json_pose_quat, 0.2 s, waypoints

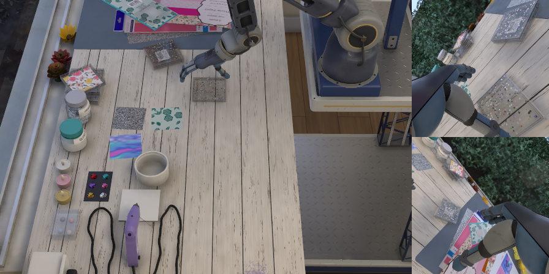R 569 -134 267, 0 0 -100, 100 0 0, 81, tips 13 -10 103, 18 89 104, 3 90 105, -11 90 102. L 593 55 50, 6 0 -100, -100 -3 -6, 81, tips 13 25 94, 18 -104 95, 3 -105 96, -10 -105 93. Camera 534 1540 1416, 3 -67 -74, -100 -2 -2
{"right": {"position": [0.569, -0.134, 0.267], "rotation": [0.000, -0.707, -0.707, 0.001], "gripper": 0.081, "thumb": [0.013, -0.010, 0.103], "index": [0.018, 0.089, 0.104], "middle": [0.003, 0.090, 0.105], "ring": [-0.011, 0.090, 0.102]}, "left": {"position": [0.593, 0.055, 0.050], "rotation": [0.020, -0.718, 0.696, -0.020], "gripper": 0.081, "thumb": [0.013, 0.025, 0.094], "index": [0.018, -0.104, 0.095], "middle": [0.003, -0.105, 0.096], "ring": [-0.010, -0.105, 0.093]}}

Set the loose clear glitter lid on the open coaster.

{"left": {"position": [0.591, 0.055, 0.047], "rotation": [0.021, -0.718, 0.695, -0.020], "thumb": [0.013, 0.026, 0.094], "ring": [-0.011, -0.105, 0.092]}}
